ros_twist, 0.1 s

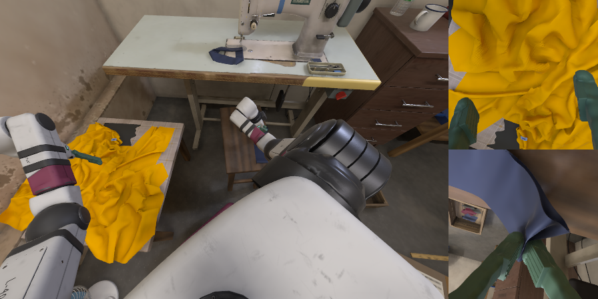R 341 -515 524, -28 -48 -83, 86 -51 0, 2. L 562 212 679, 0 0 -100, 0 100 0, 100. Camera 101 -43 1160, 38 -32 -87, -64 -77 0

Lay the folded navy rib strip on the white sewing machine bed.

right_twist: {linear: {x: 0.037, y: 0.009, z: 0.123}, angular: {x: -0.14, y: 0.01, z: 0.68}}
right_gripper: {position: 0.005}
left_twist: {linear: {x: 0.000, y: 0.000, z: 0.000}, angular: {x: 0.00, y: 0.00, z: 0.00}}
left_gripper: {position: 0.100}
